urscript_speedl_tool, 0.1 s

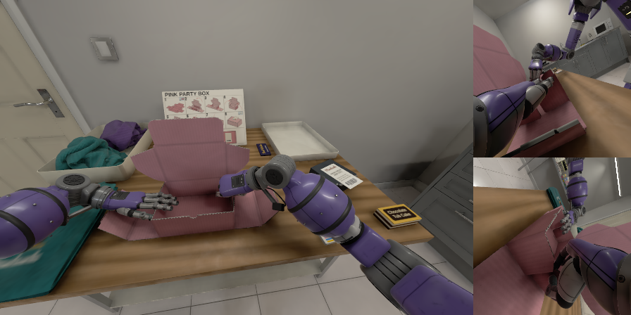R -25 419 363, -13 86 49, -99 -8 -13, 0, tips 16 36 105, 19 53 107, 6 45 63, -11 43 56. L -273 456 284, 43 90 -9, -90 41 -14, 30, tips 55 -103 75, 27 -144 95, 4 -153 102, -19 -141 99. Base. Camera 463, 0 58 81, 100 0 0

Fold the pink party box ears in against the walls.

speedl(in_tool([0.000, 0.000, 0.000, 0.00, 0.00, 0.00]), a=5) # right
rq_move(243) # right
set_thumb([0.000, -0.025, 0.010]) # right
set_index([-0.010, 0.045, 0.001]) # right
set_middle([0.000, -0.003, 0.012]) # right
set_ring([0.000, -0.011, 0.010]) # right
speedl(in_tool([0.000, 0.000, 0.000, 0.00, 0.00, 0.00]), a=5) # left
rq_move(212) # left
set_thumb([0.000, 0.000, 0.000]) # left
set_index([-0.003, -0.023, -0.009]) # left
set_middle([0.000, 0.000, 0.000]) # left
set_ring([0.001, -0.013, -0.012]) # left
set_base([0.000, 0.000, 0.00])
